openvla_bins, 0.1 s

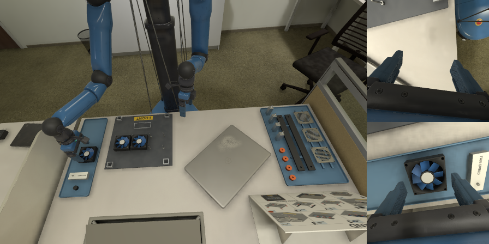R -501 144 889, 6 56 83, 4 83 -56, 88. L 16 -74 940, 1 68 73, 36 -68 64, 94. Base. Camera 1598, -6 -56 -83

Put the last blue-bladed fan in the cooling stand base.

129 132 134 128 128 128 239 128 128 128 128 128 128 255 128 128 128
